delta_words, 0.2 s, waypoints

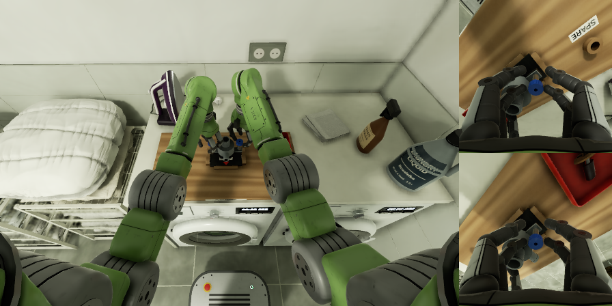R 53 613 507, 0 100 0, 77 0 -63, 29, tips 18 -23 146, 18 22 147, -18 23 146, -18 -23 146. L -82 612 475, 0 100 0, -78 0 63, 30, tips 18 23 146, 18 -23 146, -18 -23 147, -18 23 147. Base. Head 0 54. Camera 743, 0 82 58, 100 0 0

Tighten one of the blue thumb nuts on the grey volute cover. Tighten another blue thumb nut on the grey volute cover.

R right 0 tipaway 0 open 1t500500500i500500500m500500500r500499501 L right 0 tipaway 0 open 1t500500500i500500500m500500500r500500500 B500500500
